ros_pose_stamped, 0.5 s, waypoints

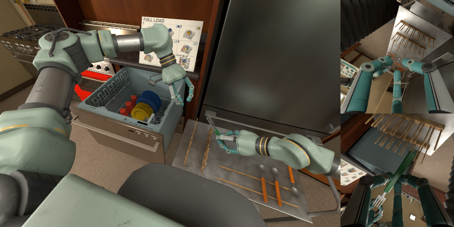R 444 -75 434, 31 70 -64, -94 35 -8, 9, tips 0 -19 146, 7 6 144, -7 6 144. L 495 113 556, -21 -48 -85, 53 67 -52, 26, tips 0 21 146, 18 -11 147, -18 -10 147. Base. Head 20 48. Camera 101 27 920, 63 23 -75, 34 -94 0
right_pose: {position: {x: 0.4440, y: -0.0752, z: 0.4337}, orientation: {x: -0.531, y: 0.733, z: 0.213, w: 0.369}}
right_gripper: {position: 0.0090}
right_thumb: {thumb_x: 0.0000, thumb_y: -0.0190, thumb_z: 0.1464}
right_index: {index_x: 0.0069, index_y: 0.0060, index_z: 0.1443}
right_middle: {middle_x: -0.0074, middle_y: 0.0059, middle_z: 0.1437}
left_pose: {position: {x: 0.4945, y: 0.1134, z: 0.5555}, orientation: {x: -0.299, y: -0.914, z: 0.273, w: 0.027}}
left_gripper: {position: 0.0259}
left_thumb: {thumb_x: 0.0000, thumb_y: 0.0210, thumb_z: 0.1464}
left_index: {index_x: 0.0178, index_y: -0.0106, index_z: 0.1467}
left_middle: {middle_x: -0.0183, middle_y: -0.0105, middle_z: 0.1465}
base: {forward: 0.0000, left: 0.0000, turn_left: 0.000}
head: {pan: 0.349, tilt: 0.836}

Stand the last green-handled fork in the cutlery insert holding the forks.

right_pose: {position: {x: 0.4440, y: -0.0760, z: 0.4332}, orientation: {x: -0.530, y: 0.733, z: 0.213, w: 0.369}}
right_gripper: {position: 0.0000}
right_thumb: {thumb_x: 0.0000, thumb_y: -0.0070, thumb_z: 0.1415}
right_index: {index_x: 0.0018, index_y: -0.0025, index_z: 0.1395}
right_middle: {middle_x: -0.0024, middle_y: -0.0016, middle_z: 0.1398}
left_pose: {position: {x: 0.4766, y: 0.0284, z: 0.5575}, orientation: {x: -0.133, y: -0.931, z: 0.337, w: 0.043}}
left_gripper: {position: 0.0260}
left_thumb: {thumb_x: 0.0000, thumb_y: 0.0211, thumb_z: 0.1462}
left_index: {index_x: 0.0177, index_y: -0.0108, index_z: 0.1469}
left_middle: {middle_x: -0.0182, middle_y: -0.0109, middle_z: 0.1465}
base: {forward: 0.0000, left: 0.0002, turn_left: 0.001}
